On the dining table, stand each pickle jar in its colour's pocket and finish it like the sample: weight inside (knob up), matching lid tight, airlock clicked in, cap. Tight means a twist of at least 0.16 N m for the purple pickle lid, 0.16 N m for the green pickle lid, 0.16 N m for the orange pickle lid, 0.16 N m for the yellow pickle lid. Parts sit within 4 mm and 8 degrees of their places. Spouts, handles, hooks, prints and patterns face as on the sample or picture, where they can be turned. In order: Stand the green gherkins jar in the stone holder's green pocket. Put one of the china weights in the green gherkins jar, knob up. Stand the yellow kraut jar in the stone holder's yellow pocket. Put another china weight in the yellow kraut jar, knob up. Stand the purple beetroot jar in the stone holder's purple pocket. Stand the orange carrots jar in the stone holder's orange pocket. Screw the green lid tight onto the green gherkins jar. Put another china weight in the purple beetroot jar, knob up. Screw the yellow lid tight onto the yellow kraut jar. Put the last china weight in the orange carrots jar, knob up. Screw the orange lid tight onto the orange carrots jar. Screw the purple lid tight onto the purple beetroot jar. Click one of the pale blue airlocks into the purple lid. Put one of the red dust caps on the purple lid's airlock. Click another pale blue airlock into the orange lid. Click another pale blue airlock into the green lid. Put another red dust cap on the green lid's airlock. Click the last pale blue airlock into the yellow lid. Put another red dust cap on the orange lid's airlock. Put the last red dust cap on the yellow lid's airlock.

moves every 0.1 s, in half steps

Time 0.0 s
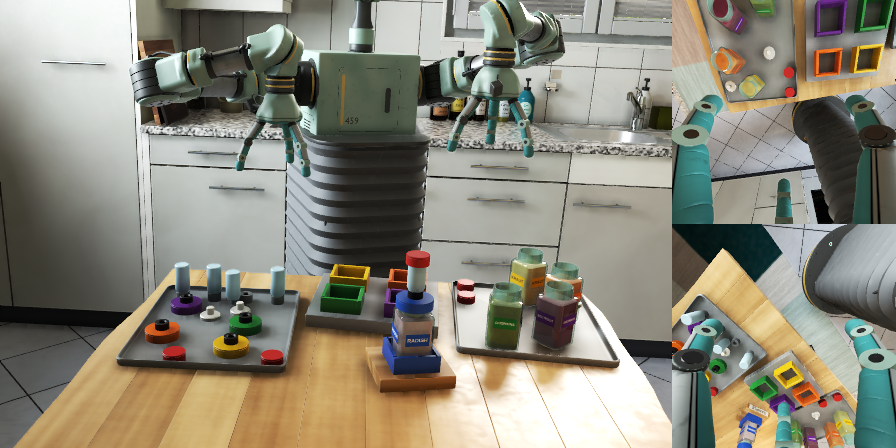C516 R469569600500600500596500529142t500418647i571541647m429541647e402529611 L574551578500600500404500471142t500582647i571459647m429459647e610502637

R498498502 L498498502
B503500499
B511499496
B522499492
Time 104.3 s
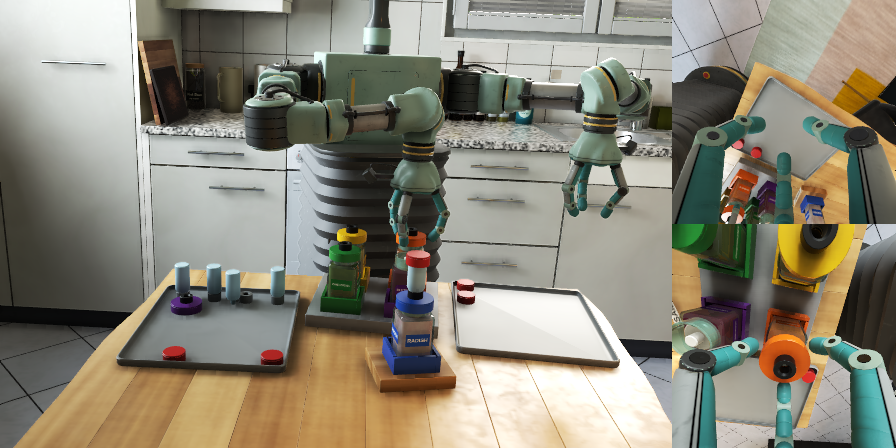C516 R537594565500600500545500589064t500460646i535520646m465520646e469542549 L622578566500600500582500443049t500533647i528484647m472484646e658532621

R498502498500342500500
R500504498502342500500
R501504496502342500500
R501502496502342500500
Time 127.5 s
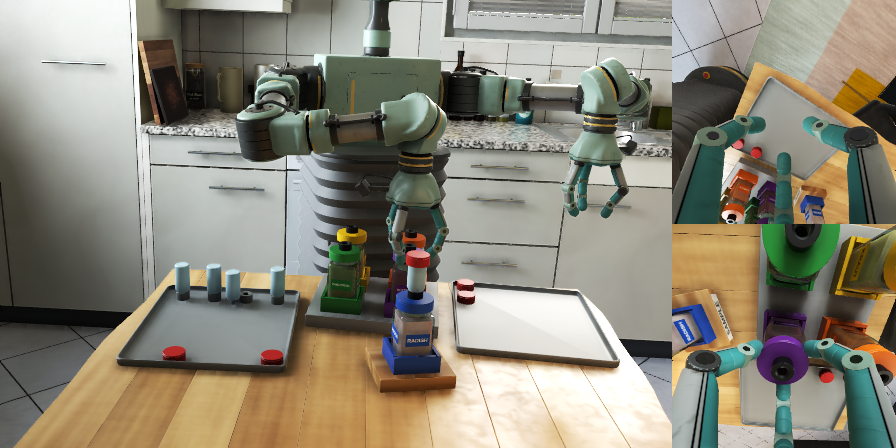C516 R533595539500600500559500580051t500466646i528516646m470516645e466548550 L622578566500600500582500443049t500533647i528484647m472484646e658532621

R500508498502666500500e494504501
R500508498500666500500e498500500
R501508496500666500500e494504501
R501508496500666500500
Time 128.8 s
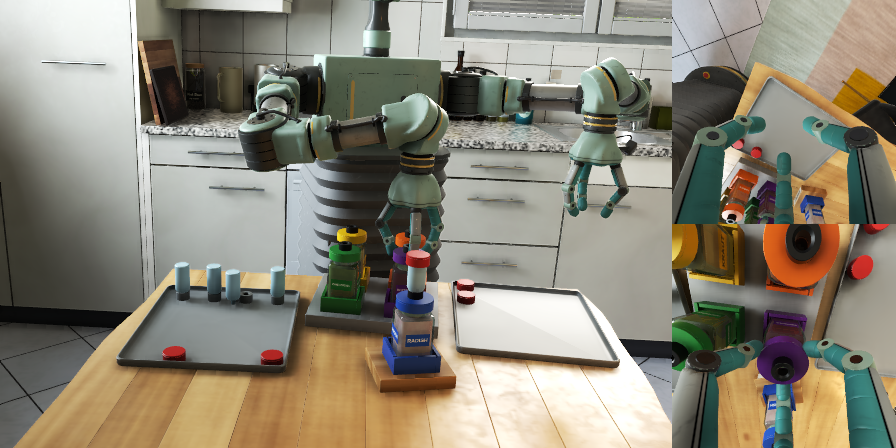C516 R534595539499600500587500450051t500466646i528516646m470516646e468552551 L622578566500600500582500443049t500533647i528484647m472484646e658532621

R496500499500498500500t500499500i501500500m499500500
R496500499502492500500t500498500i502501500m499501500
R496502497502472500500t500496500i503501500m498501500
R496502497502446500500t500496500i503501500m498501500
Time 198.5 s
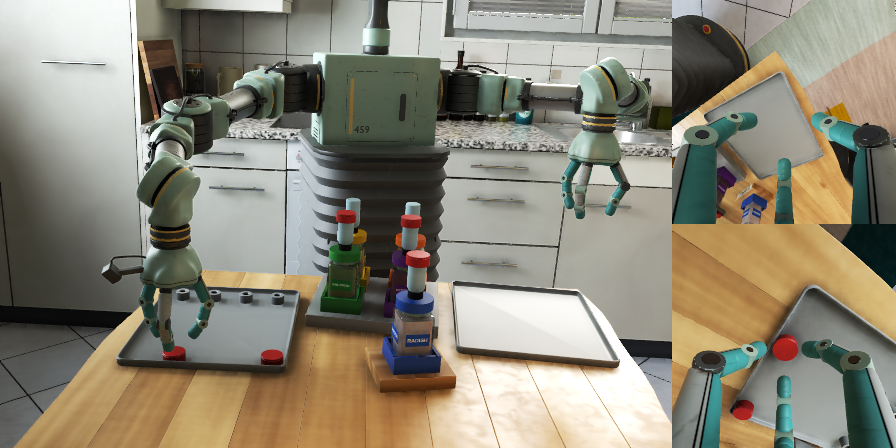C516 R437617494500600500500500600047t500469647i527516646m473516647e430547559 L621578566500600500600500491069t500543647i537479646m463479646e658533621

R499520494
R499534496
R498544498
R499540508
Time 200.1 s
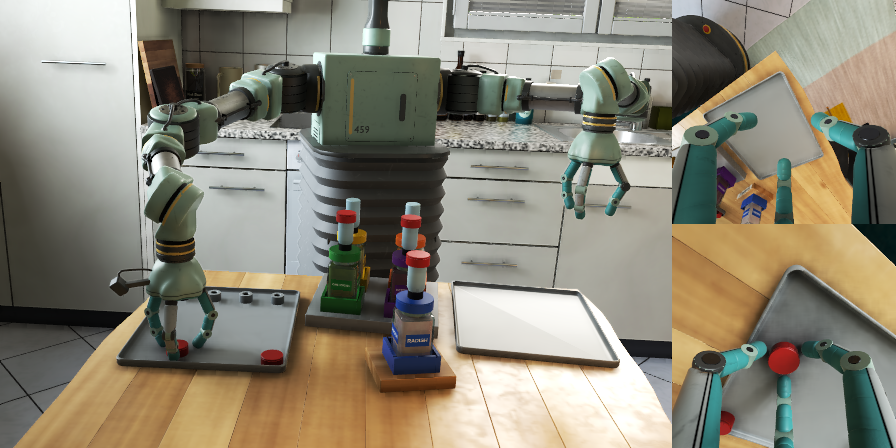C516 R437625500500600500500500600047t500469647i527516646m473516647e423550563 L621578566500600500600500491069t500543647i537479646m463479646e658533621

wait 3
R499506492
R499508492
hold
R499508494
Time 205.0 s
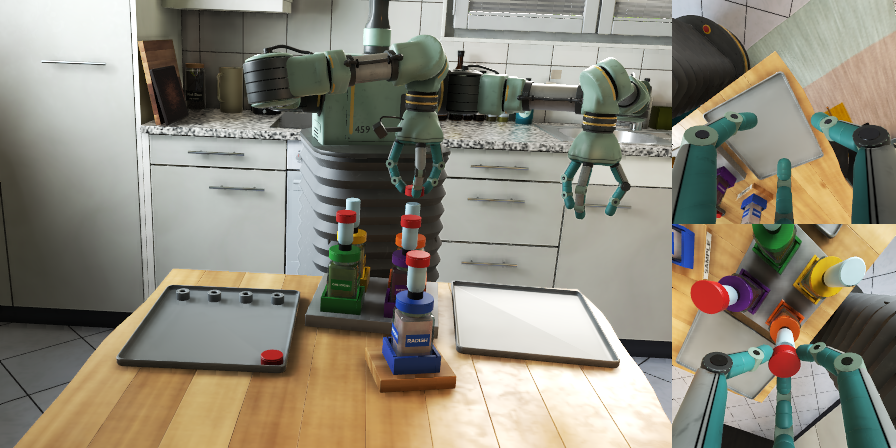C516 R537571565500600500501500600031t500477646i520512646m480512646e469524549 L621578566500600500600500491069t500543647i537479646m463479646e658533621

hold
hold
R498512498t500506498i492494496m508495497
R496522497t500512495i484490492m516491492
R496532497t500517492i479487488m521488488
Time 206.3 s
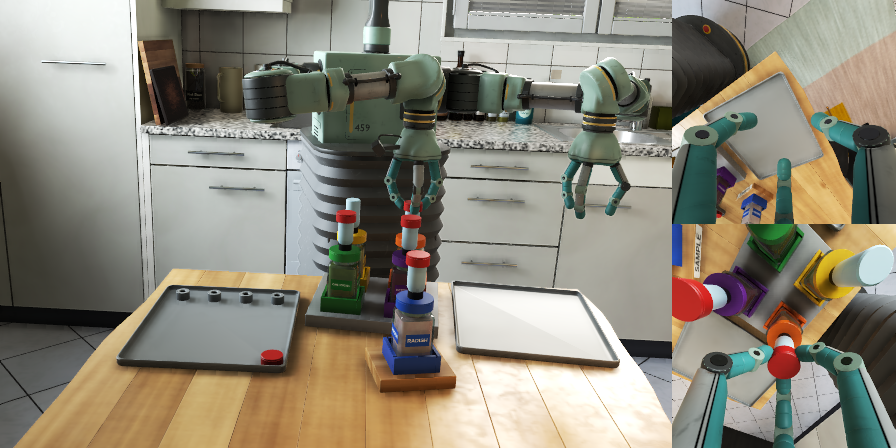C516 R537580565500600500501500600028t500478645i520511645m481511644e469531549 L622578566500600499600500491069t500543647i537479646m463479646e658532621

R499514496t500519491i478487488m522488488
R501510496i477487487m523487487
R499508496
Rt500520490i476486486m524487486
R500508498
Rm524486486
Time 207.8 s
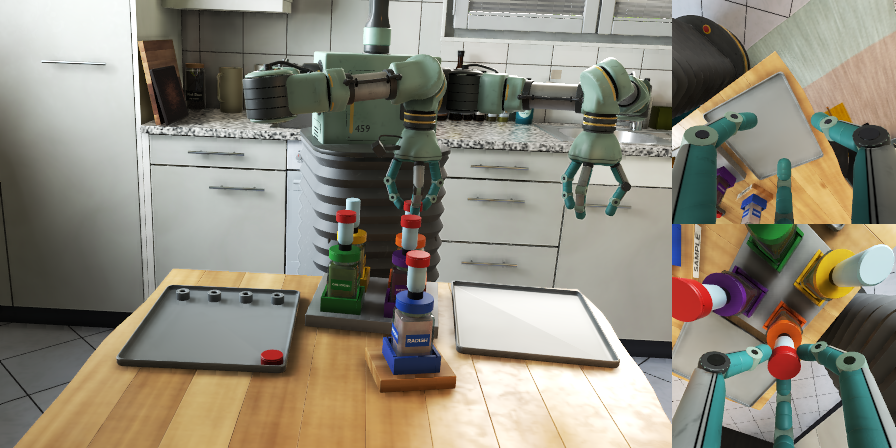C516 R537580565500600500501500600034t500475645i522512645m479512645e469531549 L622578566500600500600500491069t500543647i537479646m463479646e658532621

Rt500497500
hold
R498500498t500497501i502501501m498501501
R499488496t500497501i502501501m497502501
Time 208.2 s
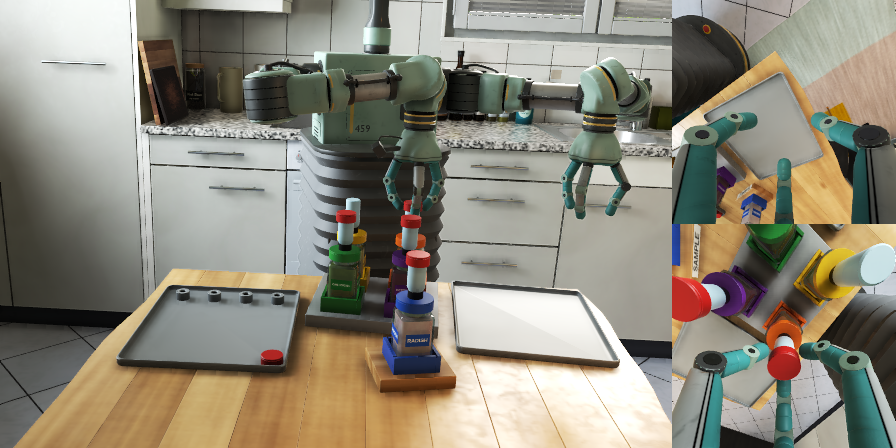C516 R537580566500600500501500600039t500472646i524514645m476513645e469531549 L622578566500600500600500491069t500543647i537479646m463479646e658532621

R499470496t500497501
R497438493500498500500i502501501m498502501
R492412486500496500500
R468416460500488500500t500499500m499501501
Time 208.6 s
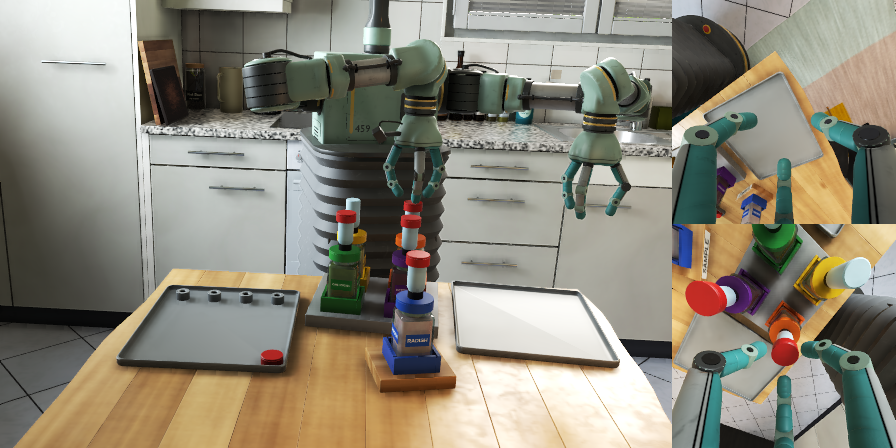C516 R537571565500600500500500600045t500469647i527515646m473516646e469526549 L622578566500600500600500491069t500543647i537479646m463479646e658532621

R443434431500478500500
R418464402500470500500
R406484388500466500500
R399496381500464500500
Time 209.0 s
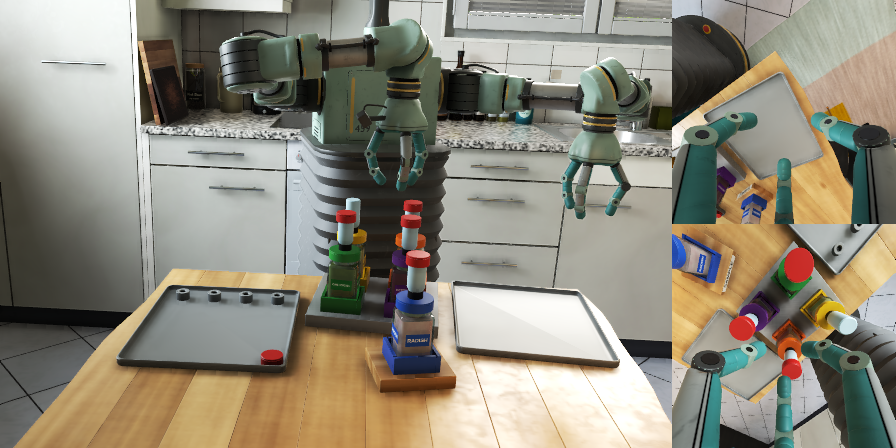C516 R526565552500600500486500599046t500469646i527515646m473516647e459518551 L621578566500600500600500491069t500543647i537479646m463479646e658532621

R399502381500464500500
R401512381500462500500
R403524383500462500500
R404544386500464500500
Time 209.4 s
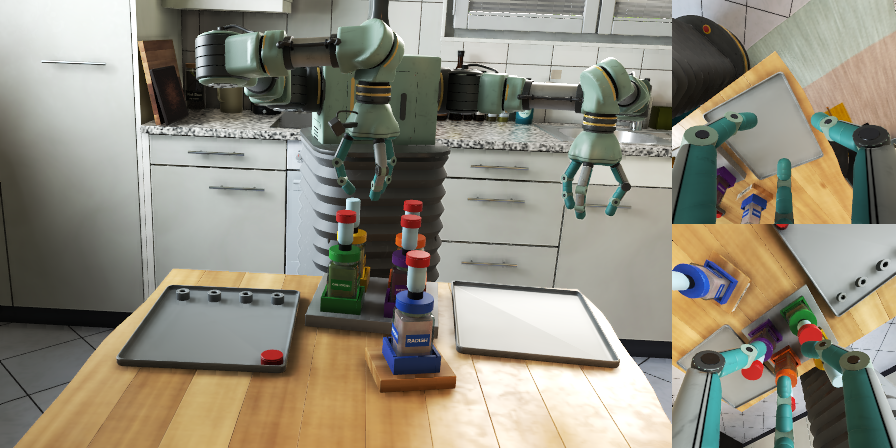C516 R511566535500600500467500595046t500469646i527515646m473516647e447516553 L622578566500600500600500491069t500543647i537479646m463479646e658532621

R408562390500466500500
R415582398500468500500
R421600407500470500500
R426612412500474502500
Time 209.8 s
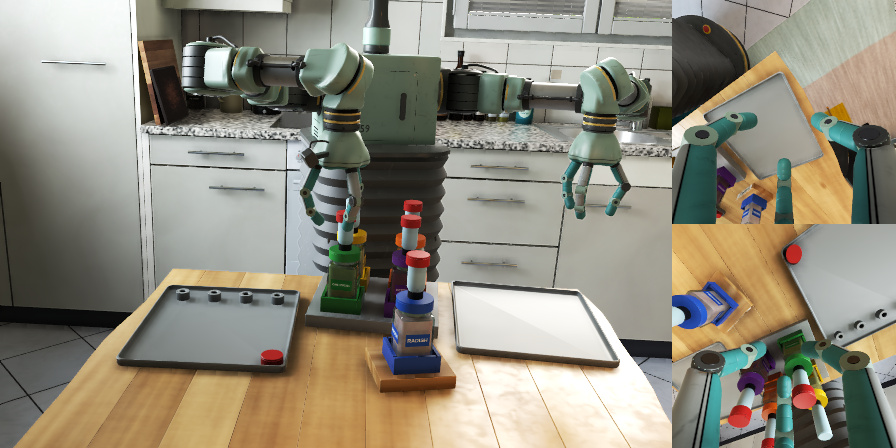C516 R499577521500600501453500588046t500469646i527515646m473516647e441521554 L622578566500600500600500491069t500543647i537479646m463479646e658532621

R429618416500474502500
R431620419498476502500
R433620419498476500500
R433622419498476500500
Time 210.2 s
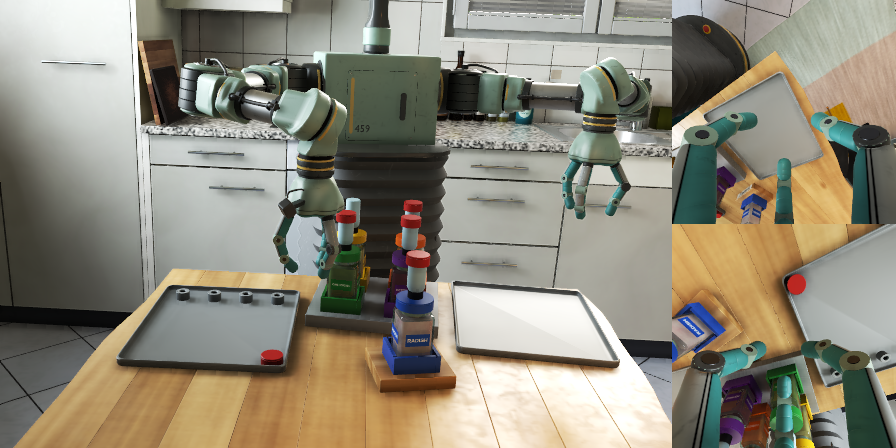C516 R489594509500600500442500581046t500469646i527515646m473516647e440530554 L622578566500600500600500491069t500543647i537479646m463479646e658532621

R433622419500476500500
R435618419500476500500
R440612424500478500500
R450592436498482500500
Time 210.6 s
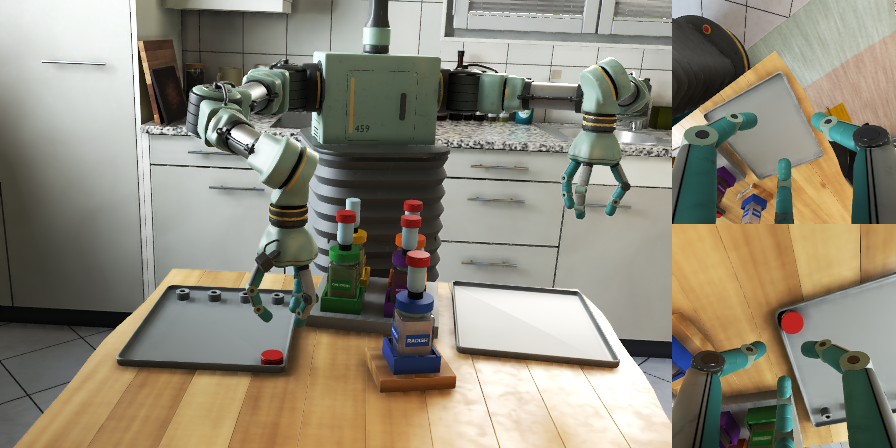C516 R480611498500600501433500574046t500469646i527515646m473516647e443540553 L621578566500600500600500491069t500543647i537479646m463479646e658532621

R462570451498486502500
R476544465
hold
hold
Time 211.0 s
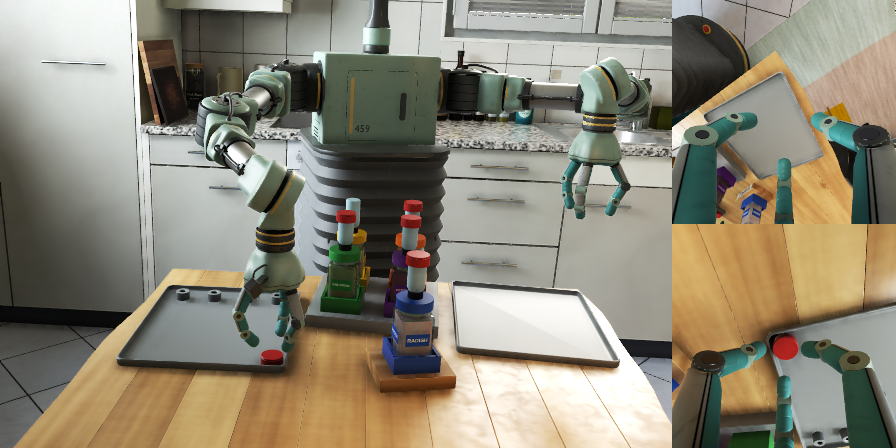C516 R476617494500600500429500571046t500469646i527515646m473516647e447545552 L621578566500600500600500491069t500543647i537479646m463479646e658532621

hold
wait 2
R499510494
R499518494
R497532493
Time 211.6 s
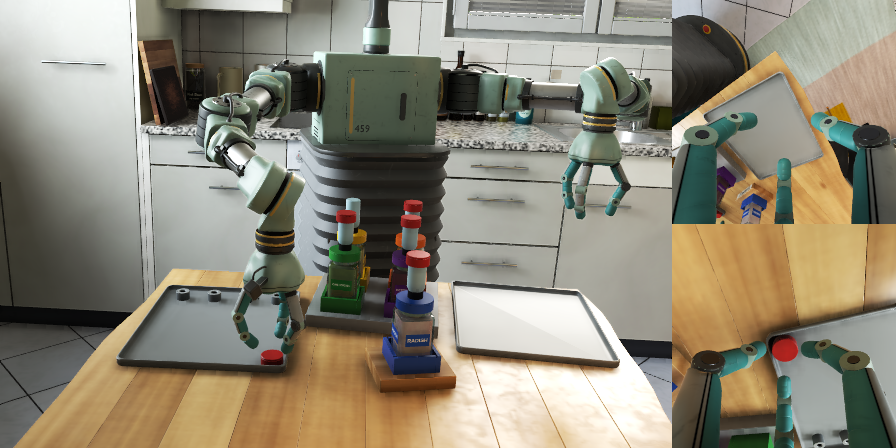C516 R476618494499600499429500571046t500469646i527515646m473516647e447545552 L622578566500600500600500491069t500543647i537479646m463479646e658532621

R497542493
R492538501
R484528507
R478516512
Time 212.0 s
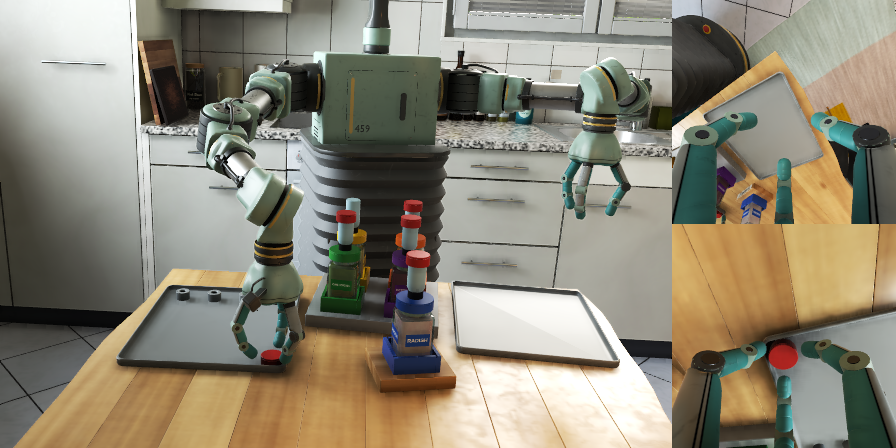C516 R475623495499600500429500571046t500469646i527515646m473516647e447548553 L622578566500600500600500491069t500543647i537479646m463479646e658532621

R475508516
R477504516
R479504513
R489506502
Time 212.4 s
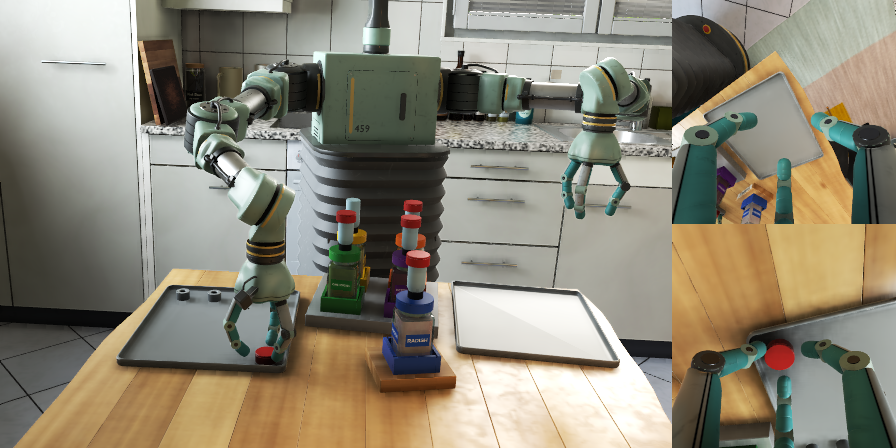C516 R472623498499600499429500571046t500469646i527515646m473516647e441548554 L621578566500600500600500491069t500543647i537479646m463479646e658532621

R497510493
R506514489
R508518487
hold
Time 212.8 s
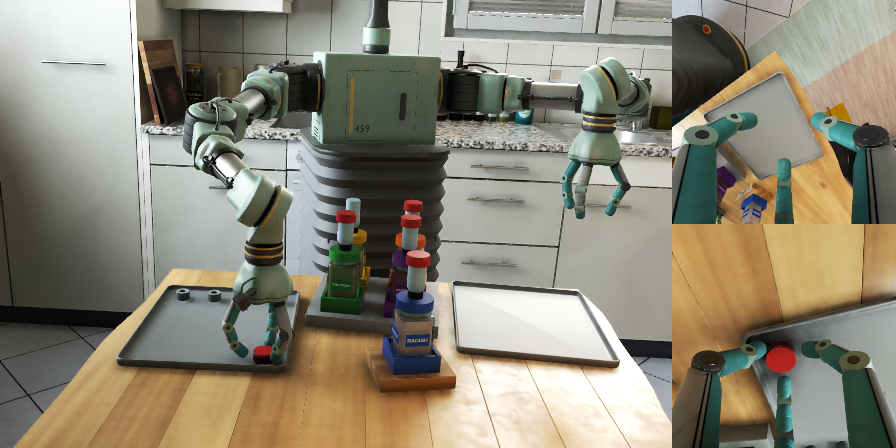C516 R472624498500600500429500571046t500469646i527515646m473516647e441548554 L621578566500600500600500491069t500543647i537479646m463479646e658532621

hold
R499508492
hold
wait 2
Rt500505500i496498500m504497500
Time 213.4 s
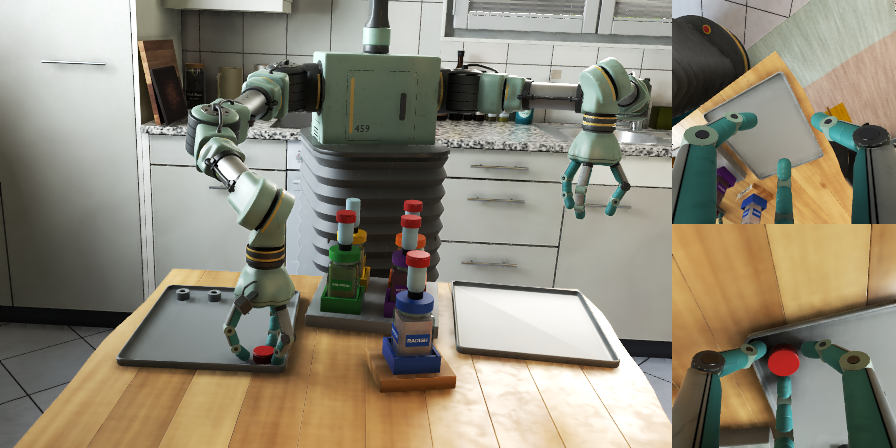C516 R472625498500600499429500571046t500469646i527515646m473516647e442549554 L621578566500600500600500491069t500543647i537479646m463479646e658532621

hold
Rt500505500i496498500m505497500
Rt500503499i496498499m505497498
Rt500512495i484491493m516491492
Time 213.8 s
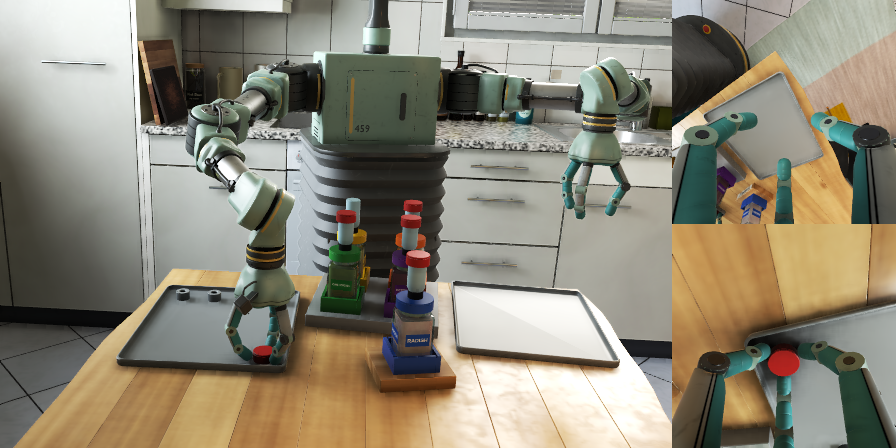C516 R472625498500600499429500571036t500474646i523513646m478513646e442549554 L621578566500600500600500491069t500543647i537479646m463479646e658532621

Rt500504499i495497498m505497498
R499496494t500509497i489494495m511494496
R501484496t500515494i481490490m518490491
R505460507t500516493i481489490m520489490e449468513
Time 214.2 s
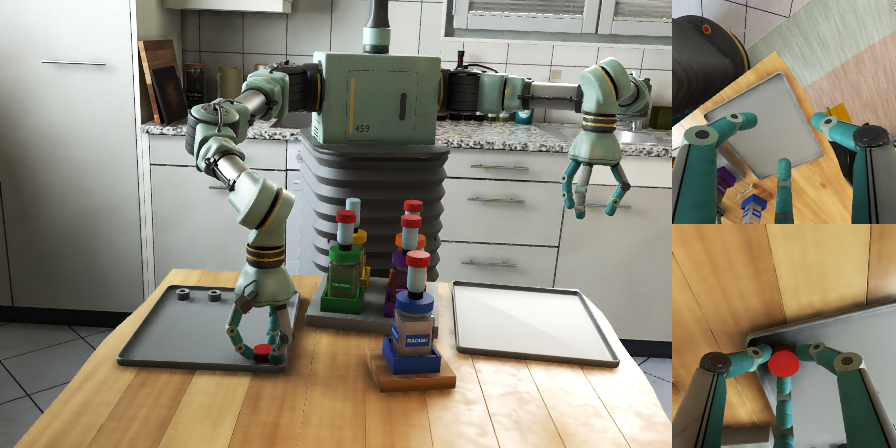C516 R472625498500600500429500571030t500477646i520511645m481511645e442549554 L621578566500600500600500491069t500543647i537479646m463479646e658532621

R514432523t500514494i483490491m517490491
R525410545t500512495i485491493m515491493
R535396565t500511496i486493494m513491494
R541392580t500510496m512492494
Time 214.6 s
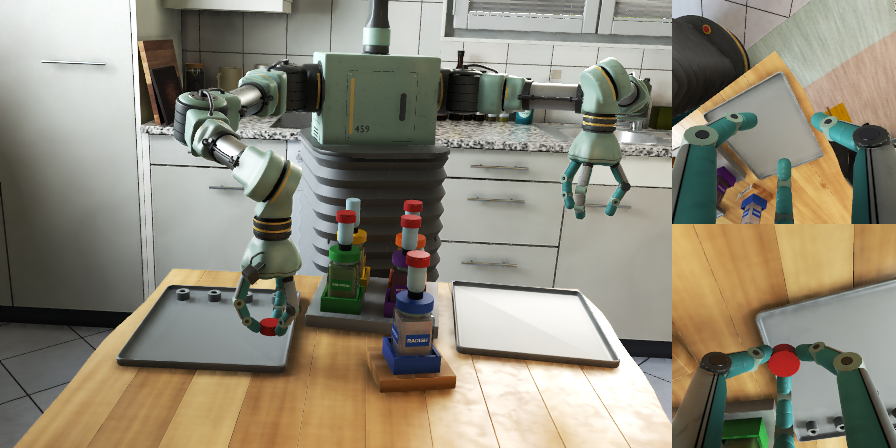C516 R475613503500600499429500571029t500477645i520511645m481511645e436542556 L621578566500600500600500491069t500543647i537479646m463479646e658532621

R545392589t500509497i487494495m511492495
R547392592i488494495m511493495
R549392592t500508497i489494496
R547390592t500508497i490495496m510494496
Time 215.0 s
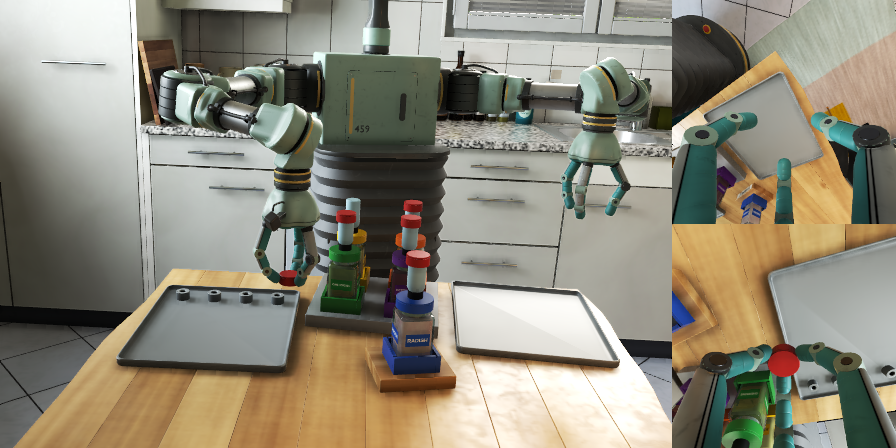C516 R482597517499600499429500571030t500476646i520511645m480511645e429532558 L621578566500600500600500491069t500543647i537479646m463479646e658532621

R547390592t500507497i491495496m508495496
R547390592t500506498i492496497m507495497
R548390594t500505498i493496497m507496497
R552402598502500498500
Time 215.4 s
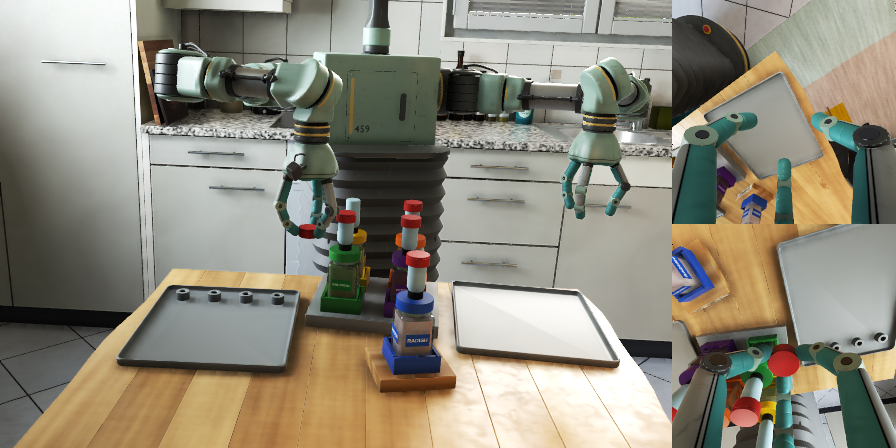C516 R489580531499600499429500571030t500476646i520512646m480511646e428523559 L621578566500600500600500491069t500543647i537479646m463479646e658532621

R554420607i494497497m506496497
R559446616
R563472627i493497497m507496497
R565490629t500507498i492496497m508495497
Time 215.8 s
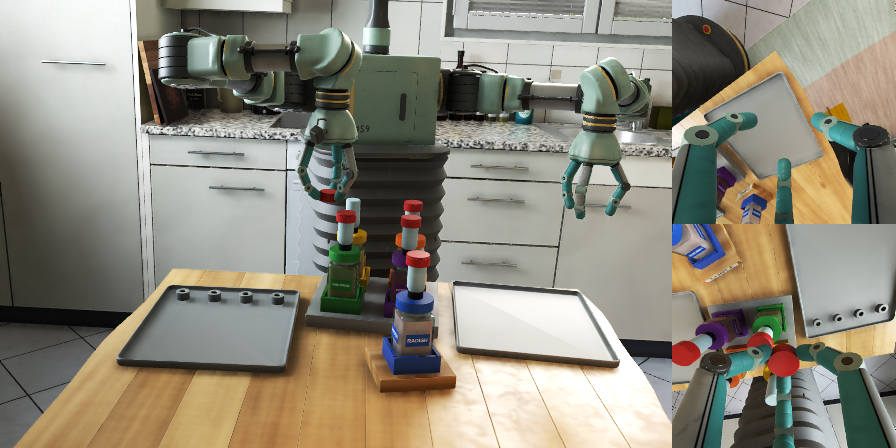C516 R497569547500600499429501571031t500476646i520512645m480511645e430517559 L622578566500600500600500491069t500543647i537479646m463479646e658532621

R565504627t500508497i490495496m510494496
R555510611
R544512587
R528510558t500507497i492495497m509495496
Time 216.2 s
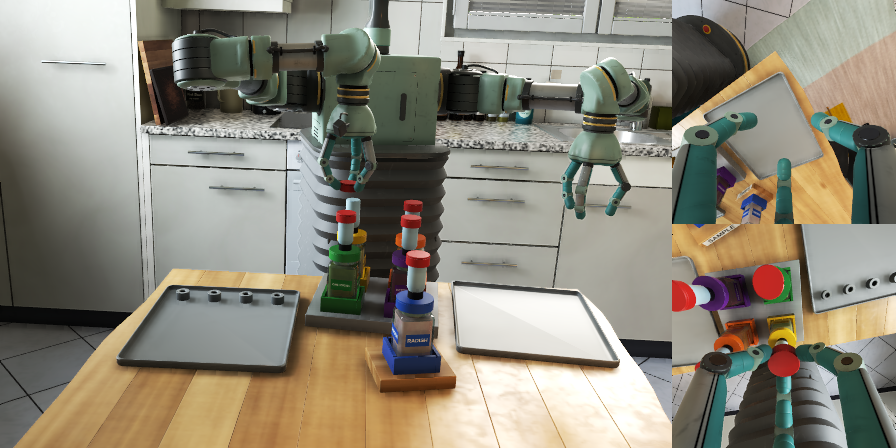C516 R505569564500600499429500571030t500476646i520512645m480511646e437518556 L622578566500600500600500491069t500543647i537479646m463479646e658532621

hold
Rm508495496
Rt500506498
hold
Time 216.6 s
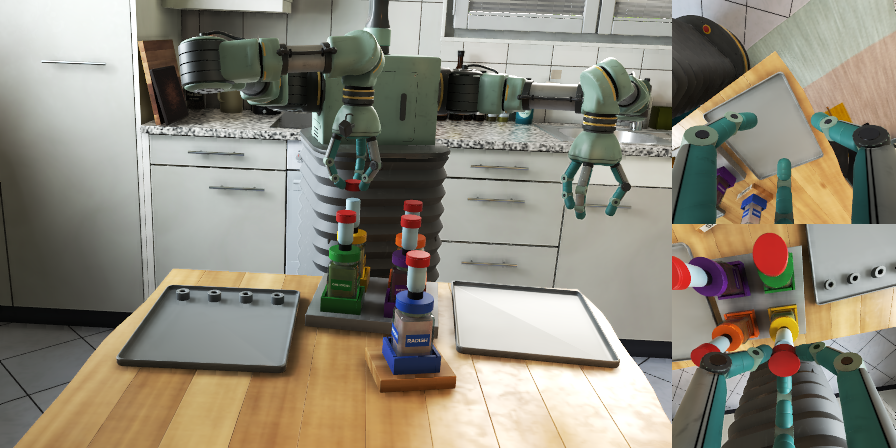C516 R508570569500600500429500571030t500477646i521512646m481511645e440519555 L622578566500600500600500491069t500543647i537479646m463479646e658532621

Rt500507497i491495496m508494496
hold
hold
R500514498t500510496i488494495m512493495
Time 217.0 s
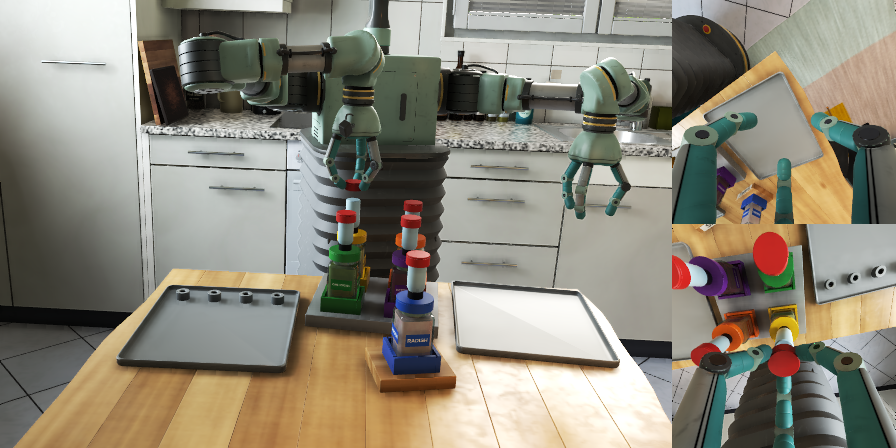C516 R508570569500600500429500571030t500476646i520511645m480511645e440519555 L622578566500600500600500491069t500543647i537479646m463479646e658532621

R500524498t500517492i479489489m520488489
R500534498t500521490i475486485m525485485
R500538498
R500542498t500519491
